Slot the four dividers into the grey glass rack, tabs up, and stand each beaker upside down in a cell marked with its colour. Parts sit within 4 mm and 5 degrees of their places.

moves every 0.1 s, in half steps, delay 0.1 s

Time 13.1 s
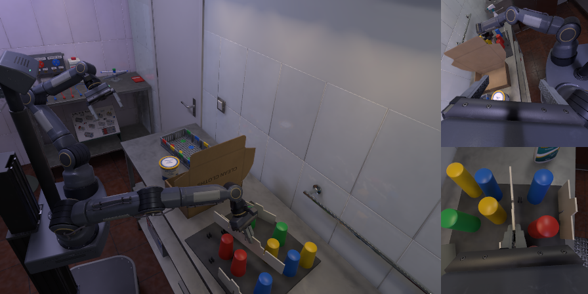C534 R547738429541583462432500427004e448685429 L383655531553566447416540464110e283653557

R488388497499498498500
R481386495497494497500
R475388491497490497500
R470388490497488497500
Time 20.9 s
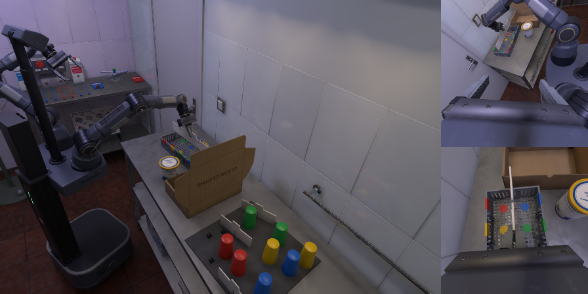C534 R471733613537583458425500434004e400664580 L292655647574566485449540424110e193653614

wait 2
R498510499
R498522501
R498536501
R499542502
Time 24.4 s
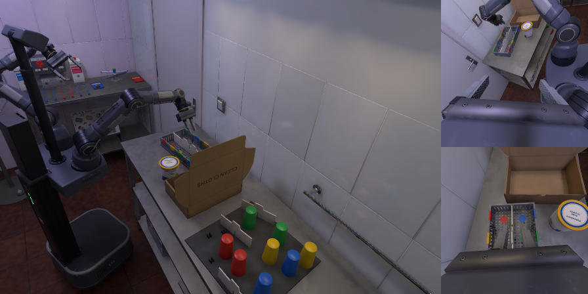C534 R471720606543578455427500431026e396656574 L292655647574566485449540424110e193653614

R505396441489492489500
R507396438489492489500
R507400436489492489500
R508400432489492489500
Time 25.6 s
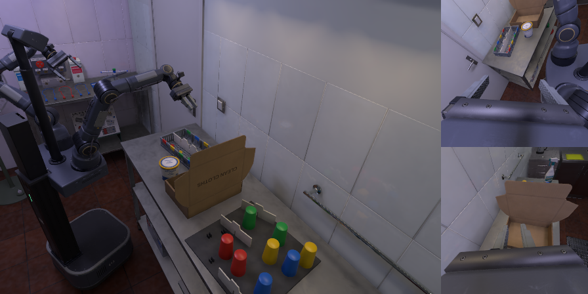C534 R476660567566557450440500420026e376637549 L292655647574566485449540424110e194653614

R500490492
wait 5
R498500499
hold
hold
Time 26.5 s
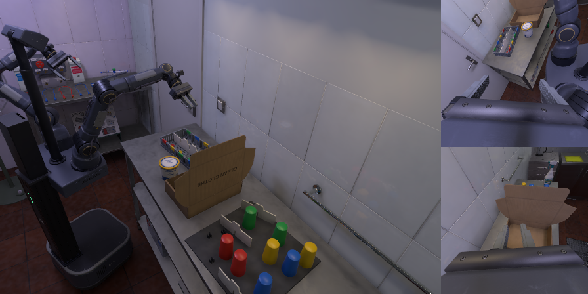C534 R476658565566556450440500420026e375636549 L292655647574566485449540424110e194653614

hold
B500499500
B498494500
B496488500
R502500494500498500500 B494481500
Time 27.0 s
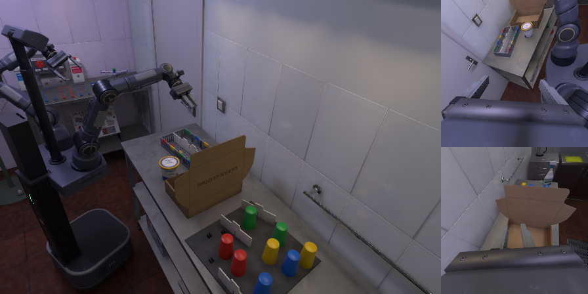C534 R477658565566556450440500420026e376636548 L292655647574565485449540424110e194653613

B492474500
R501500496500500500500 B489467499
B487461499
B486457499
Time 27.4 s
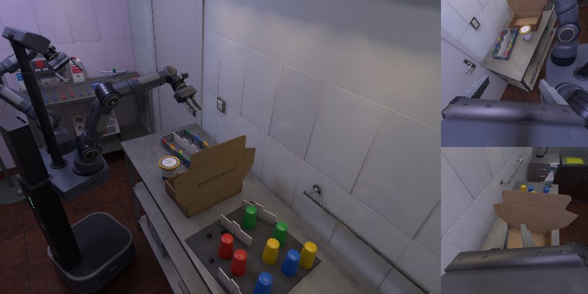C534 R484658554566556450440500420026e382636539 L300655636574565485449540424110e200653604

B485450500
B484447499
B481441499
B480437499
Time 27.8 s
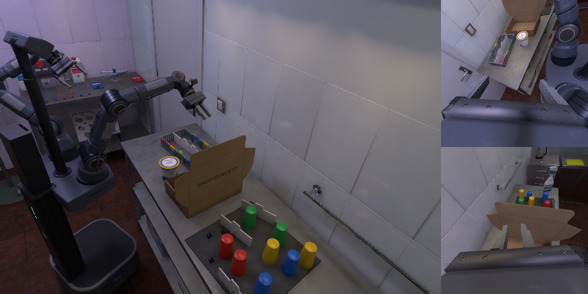C534 R497658537566556450440500420026e394636522 L312655619574565484449540424110e213653588

B479434499
B478431499
B477430499
B477429499
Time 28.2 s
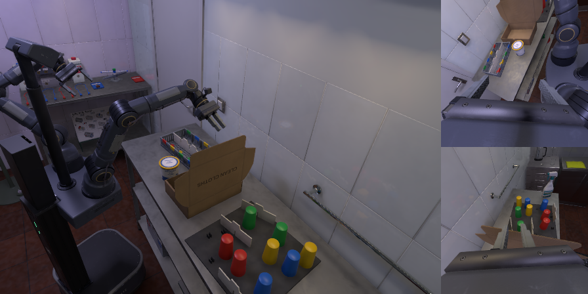C534 R514658512566556450439500420026e410636499 L330655595574566484449540424110e229653565

B477428498
B477427499
B478428499
B478430499
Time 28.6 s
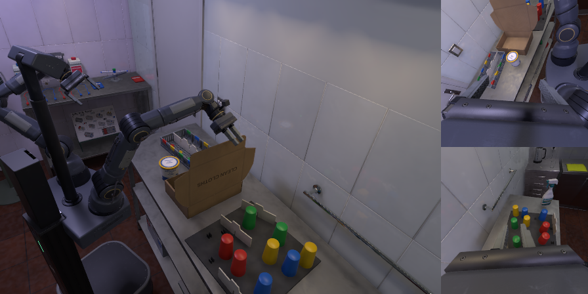C534 R532658485566556450439500421026e428636473 L348655569574566484448540424110e247653540

B478431499
B478433499
B479435499
B481439499
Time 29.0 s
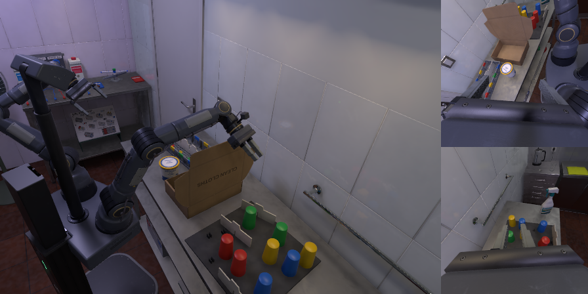C534 R549658460566556449439500421026e446636448 L366655544574566484448540424110e265653515

B483444499
B483448499
B485454499
B487459499
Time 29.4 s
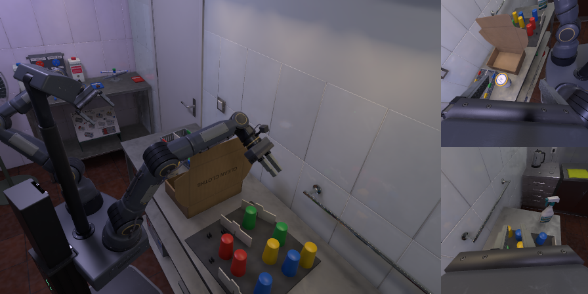C534 R563658440566556449439500421026e460636427 L380655525574566484448540424110e279653495

B489465499
B491471500
B493478500
B495484500
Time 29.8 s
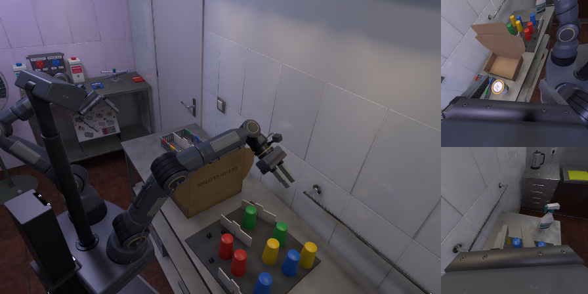C534 R572658428565556449439500421026e469636414 L388655512574566484448540425110e289653482

B497490500
hold
hold
hold
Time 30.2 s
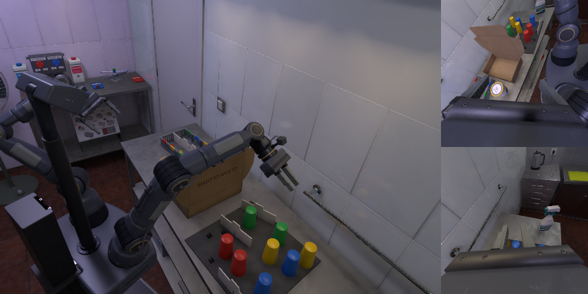C534 R574658425565556449439500421026e472636410 L390655509574566484448540425110e291653478

hold
hold
R498506506
R495516519501500502500
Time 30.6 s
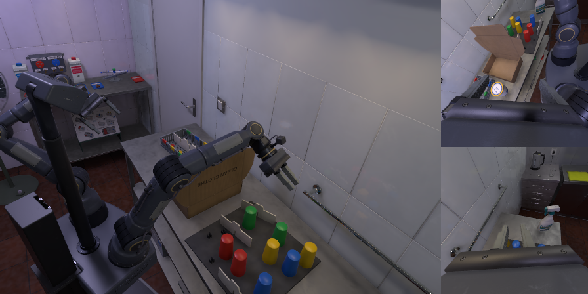C534 R573658425566556449439500421026e472636410 L390655510574566483448540425110e291653478

R491534539505498505500
R491548558508498508500
R489560572509498513500
R486570581510498515500
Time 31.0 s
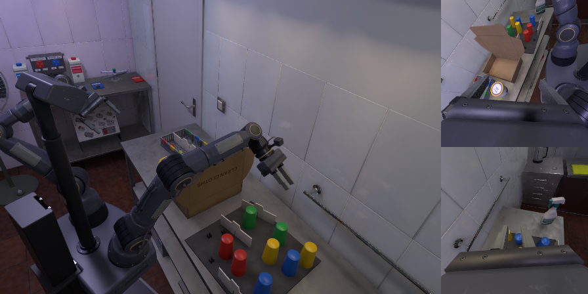C534 R572666434563560452439500421026e474637412 L390655510574566484448540425110e291653478

R486572583512498516500
R484570581514496516500
R484572581514496518500
R484576583515496521500
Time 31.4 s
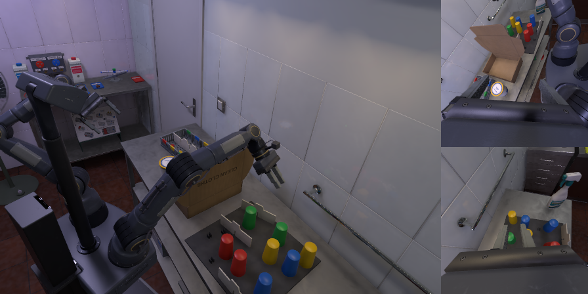C534 R569681452557571459441500419026e480641420 L390655510574566484448540425110e291653478

R486578581515496521500
R485576577514496518500
R484580574514496518500
R485582571514498518500
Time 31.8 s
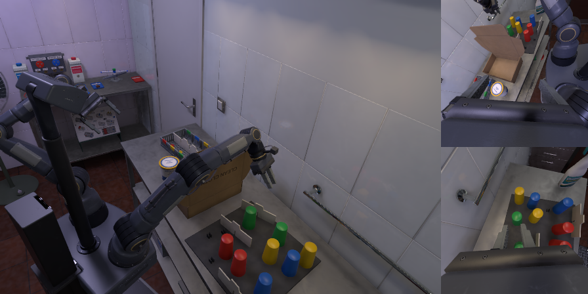C534 R566698469547582467443500418026e486647428 L390655510574566484448540425110e291653478

R487586565514498518500
R488588561512496518500
R490590553512496516500
R490594545511498513500
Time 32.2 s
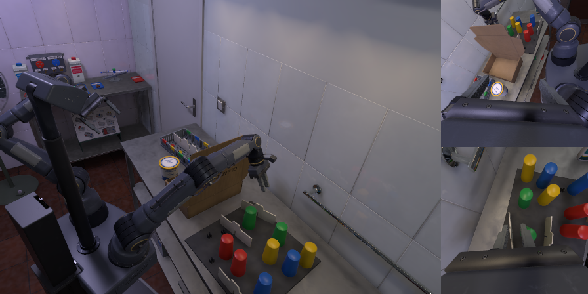C534 R564716483536590476445499417026e492655436 L390655510574566484448540425110e291653478

R492594531508498510500
R495582519
R496558507501498502500
R498536501502500501500
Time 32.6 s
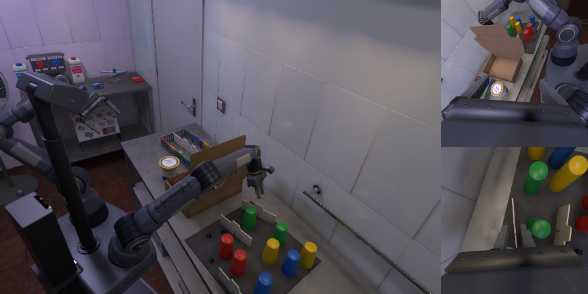C534 R563733489530593480446500416026e497663440 L390655510574566483448540425110e291653478

R499516498
hold
hold
hold
hold
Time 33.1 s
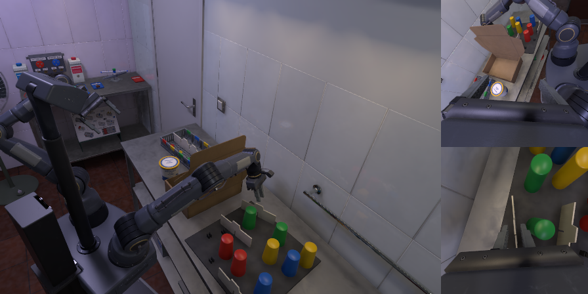C534 R563738489530593481446500416026e498665440 L390655510574566483448540425110e291653478

hold
R501496498
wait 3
R498510499
R498526501
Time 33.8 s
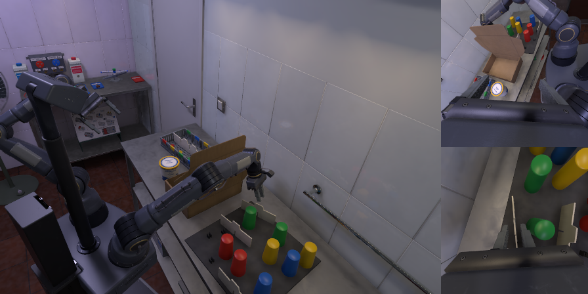C534 R563738489530593481446500416026e498665440 L390655510574566483448540425110e291653478

R498548499
R498560499
R499554498
R499536498
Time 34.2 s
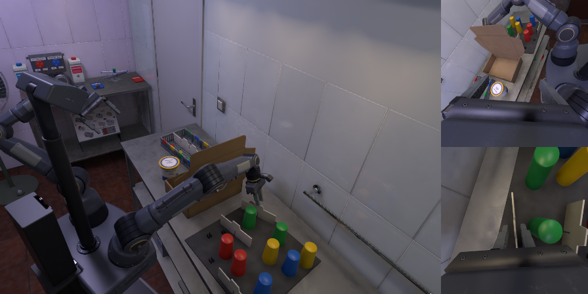C534 R563746489530593481446500416026e500668441 L390655510574566483448540425110e291653478

R499518498
hold
hold
hold
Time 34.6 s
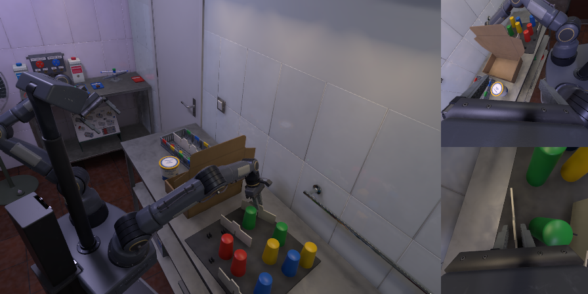C534 R563752489530593481446500416026e501670441 L390655510574566483448540425110e291653478

R498498499500500500474
hold
hold
hold
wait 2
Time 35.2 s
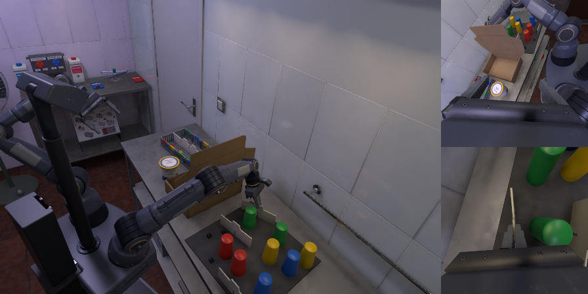C534 R563752489530593481446500416004e501670442 L390655510574566483448540425110e291653478

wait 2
R499490498
R499478498
R498454499
R500426500
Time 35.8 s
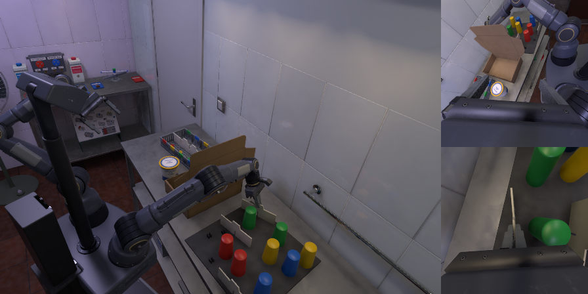C534 R563750489530593481446500416003e501669441 L390655510574566483448540425110e291653478

R498402499
R499386498
R496384499498496499500
R493384502497490497500
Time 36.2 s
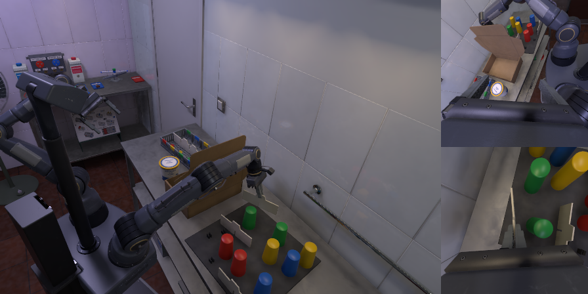C534 R563731489530593481446500416003e497663440 L390655510574566483448540425110e291653478

R488382505496482493500
R483382508494474490500
R481384509495468486500
R478388511496464484500
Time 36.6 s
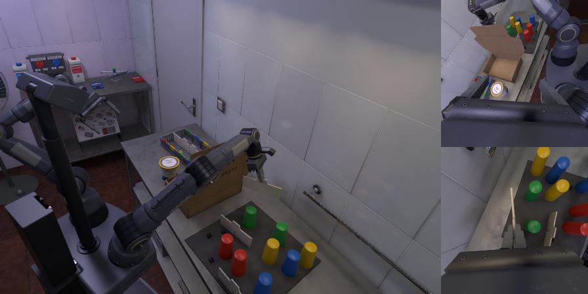C534 R561708490536592482456500410003e492656439 L390655510574566483448540425110e291653478

R476392512496462484500
R475398514496464484500
R475402516496464484500
R472404517498464485500
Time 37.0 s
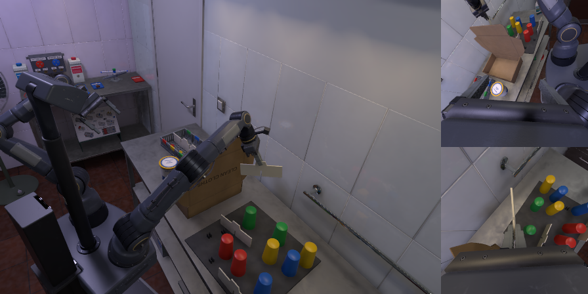C534 R556685493550586491481500402003e485648434 L390655510574566483448540425110e291653478

R470402519500462484500
R468400518500462484500
R466400520502464484500
R463396523502464484500
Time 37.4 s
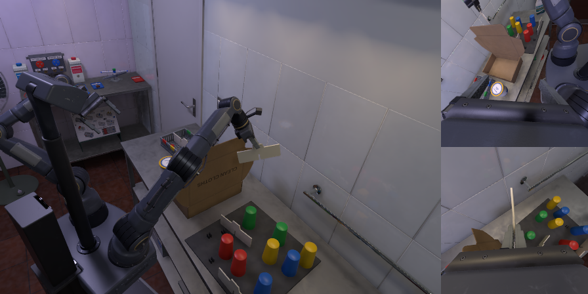C534 R550665497560580505508500400003e479642429 L390655510574566483448540425110e291653478

R461396523504466486500
R462402519503472488500
R467418516505478491500
R478446511502486492500
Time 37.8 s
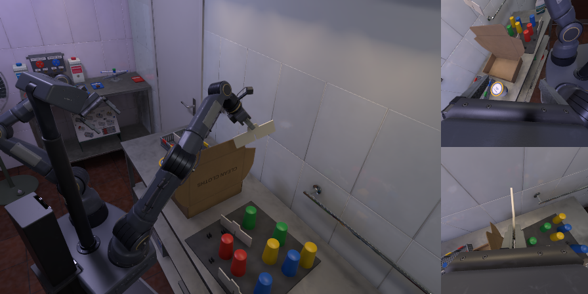C534 R542644502564574521531500405003e475639428 L390655510574566483448540425110e291653478

R488470505501494496500
R496488501
hold
hold
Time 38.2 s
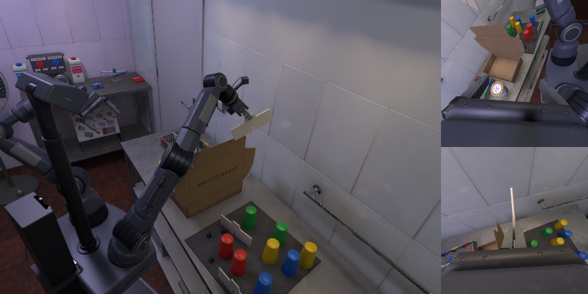C534 R539637504565571526537500407003e473639431 L390655510574566483448540425110e291653478

hold
hold
R499498496
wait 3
B501502500
B503508500
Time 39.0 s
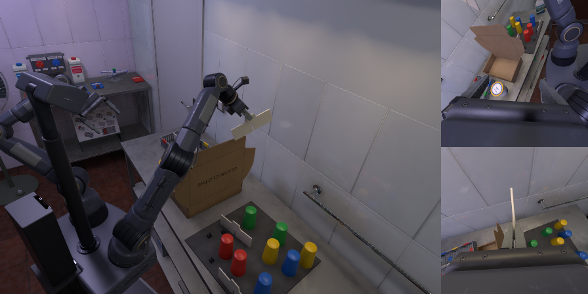C534 R539637504565571526537500407003e473639430 L390655510574566483448540425110e291653478

B506518500
B510528500
R493498504 B513537500
B515545501
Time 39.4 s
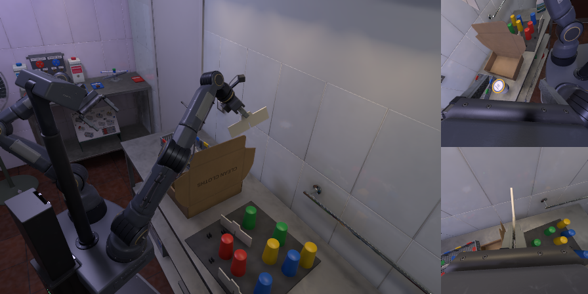C534 R535637511565571526537500407003e469639436 L385655517574566484448540425110e288653484

B518553501
B520559500
B522563500
B523565501
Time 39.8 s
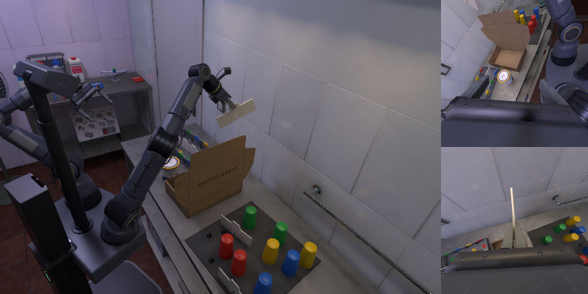C534 R522637531565571526537500407003e457639454 L372655537574566484448540424110e275653502

B524567501
B523568500
B523566500
B522565501
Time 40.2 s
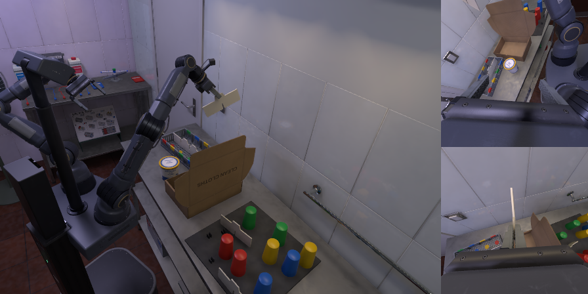C534 R505637556565572526537500407003e441639479 L356655562574566484448540424110e259653526

B521560501
B519555500
B517547500
B514540500
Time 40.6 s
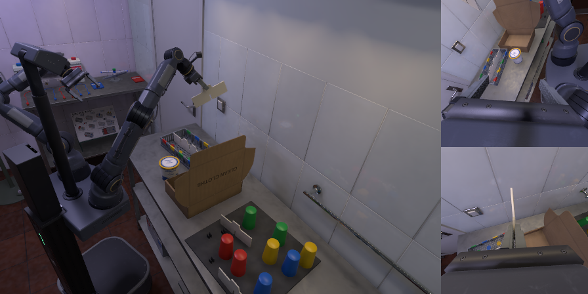C534 R492637576565571526538500407003e427639502 L343655582574565484448540424110e245653549

B511531501
B508523500
B504513500
hold
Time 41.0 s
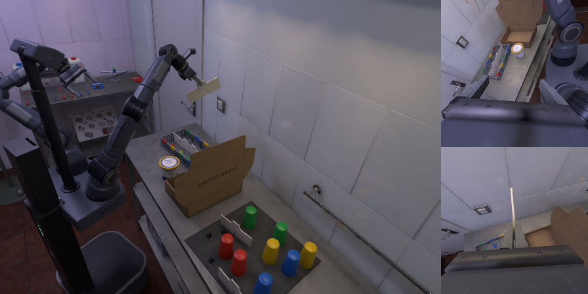C534 R484637588565571526538500407003e419639514 L335655594574565484448540424110e236653561

hold
hold
R498500499500498500500
hold
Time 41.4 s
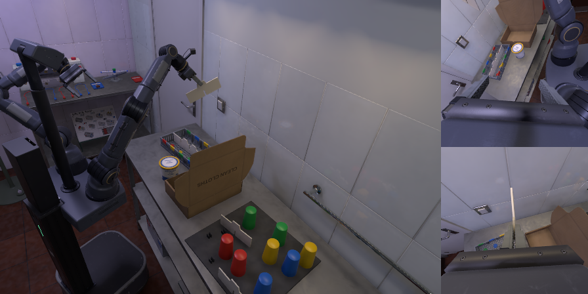C534 R484637588565571526538500407003e418639515 L334655594574566484448540424110e236653562

hold
hold
R495508505
R488522513499498502500
R478542529499496504500
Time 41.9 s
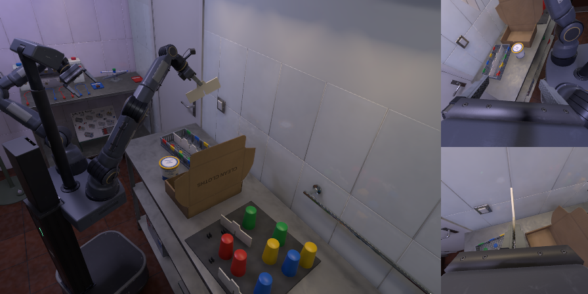C534 R483638589565572527538500408003e418639514 L334655594574566484448540424110e236653562

R468560543498494508500
R460576556495492509500
R457586561495490511500
R456586563494488513500
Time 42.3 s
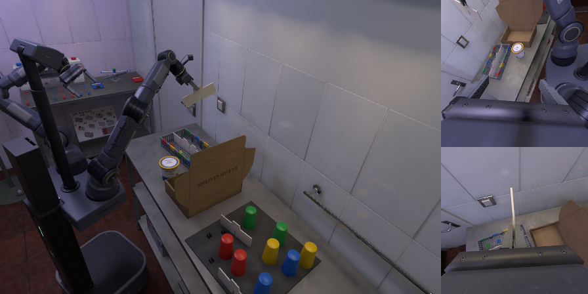C534 R477649598560575528542500409003e419639515 L334655594574566484448540424110e236653562

R454588562494488513500
R454588562492488512500
R455586558492488512500
R455588558492486514500
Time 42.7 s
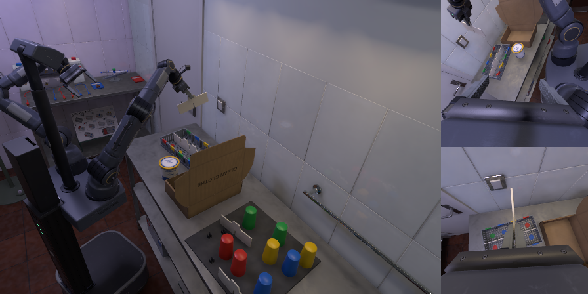C534 R468668611551581528549500413003e421642522 L334655594574566484448540424110e236653562

R458588557494488515500
R459592553492488512500
R462592550492488512500
R463594546492488512500
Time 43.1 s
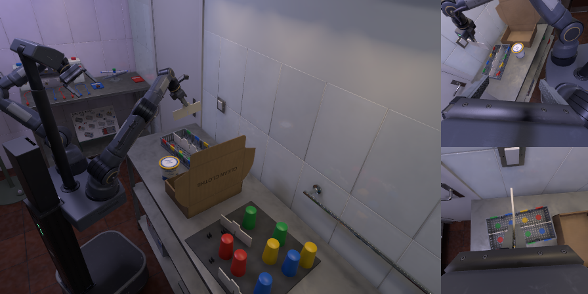C534 R459687624540587527557500418003e424649531 L334655594574566484448540424110e236653562

R468596543493490511500
R471600538494490509500
R475606533494490509500
R481602524496492507500
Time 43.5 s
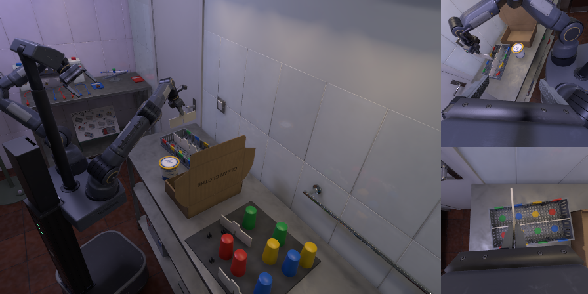C534 R453705633532591525562500422003e426656541 L334655594574566484448540424110e236653562

R488590513497496503500
R493566504
R498540499
R501518496
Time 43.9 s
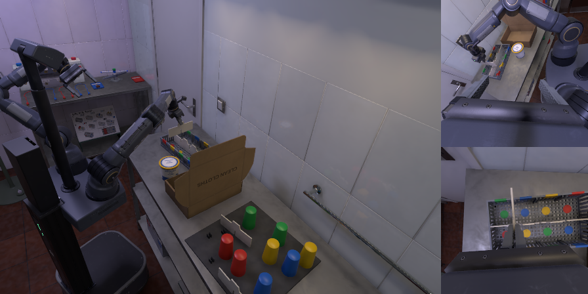C534 R450727638527593524566500425003e428663546 L334655594574566484448540424110e236653562

hold
R499498498
hold
hold
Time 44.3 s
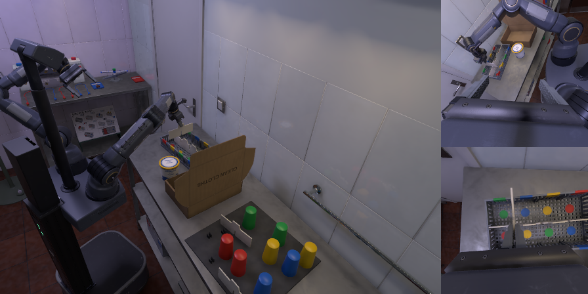C534 R450729638528593524566500425003e429664546 L334655594574566484448540424110e236653562

hold
R501510498499500502500
R501522498
R501534498
R499542498
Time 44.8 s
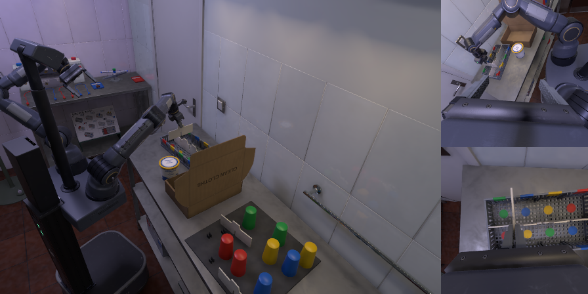C534 R450732638527594523566500425003e429665547 L334655594574566484448540424110e236653562

R499550498
R501552498
R501554498
R499556498
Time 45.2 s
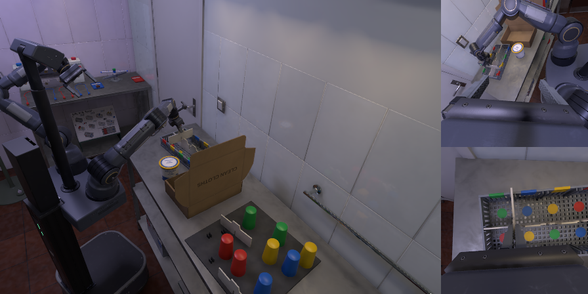C534 R450742638527593523566500425003e431668548 L334655594574566484448540424110e236653562

R499546498
R499530496
R499516496
hold
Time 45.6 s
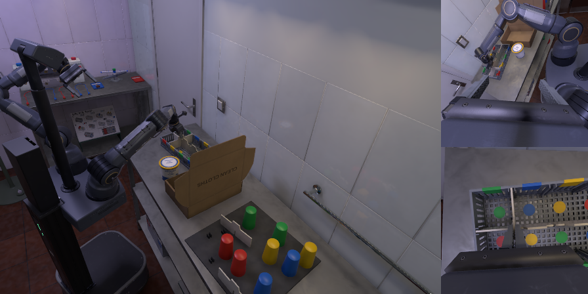C534 R449752638527593523566500425003e432672550 L334655594574566484448540424110e236653562

R501500498
hold
R501500498500500500511
hold
hold
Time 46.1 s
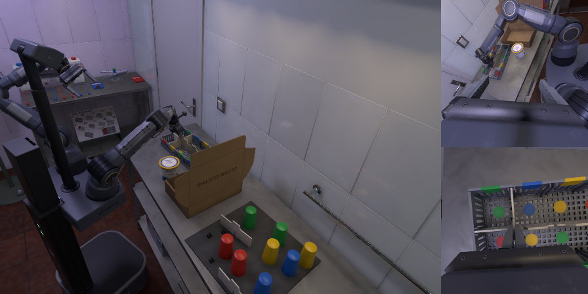C534 R449752638527593524566500425005e432672550 L334655594574566484448540424110e236653562

hold
R501496498
R501484498
R501468496
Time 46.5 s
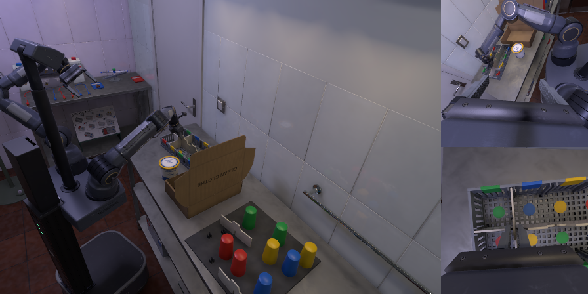C534 R450752638527593523566500425014e432672550 L334655594574566484448540424110e236653562

R504442486
R509422473
R519412451
R528412433502500499500
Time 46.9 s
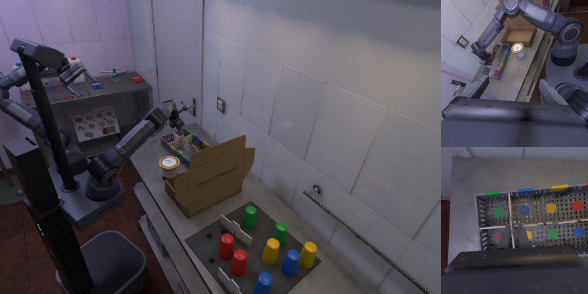C534 R450742635527593524566500425014e432667546 L334655594574565484448540424110e236653562

R533414424503500497500
R534416422503500497500
R534416420503500495500
R534422420505500495500
